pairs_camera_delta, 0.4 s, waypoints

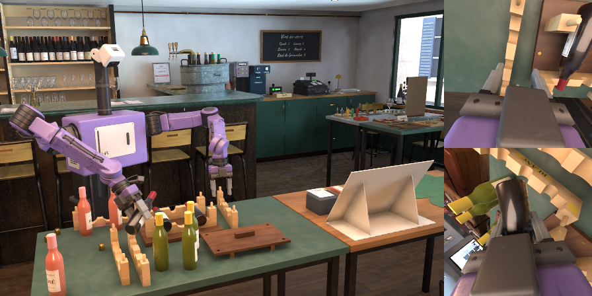R -285 257 1465, 57 81 -10, -65 52 56, 54. L -1 196 1789, 6 99 12, -97 8 -24, 60. Base. Camera 1507, -2 -98 -22

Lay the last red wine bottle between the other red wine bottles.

R: position x=+72 y=-19 z=+116 rotation rx=-16.8 ry=-29.5 rz=+19.0 grip=-10 | L: position x=+21 y=-1 z=+16 rotation rx=+5.6 ry=+0.9 rz=+2.5 | base forward=+0 left=+0 turn_left=+0.0
